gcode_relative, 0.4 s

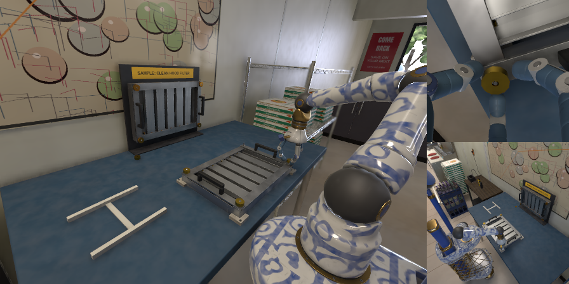R 304 -349 923, 1 0 -100, 66 -75 0, 33, tips 0 -24 147, 21 12 146, -22 12 147. Base. Camera 73 455 1301, 59 -70 -39, -74 -66 7

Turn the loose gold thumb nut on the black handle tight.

G91 G1 X-0.5 Y-0.3 Z0.1 A-0.1 B-0.3 C50.6 S33.6
M100 (thumb) 0.0 -1.0 -0.3
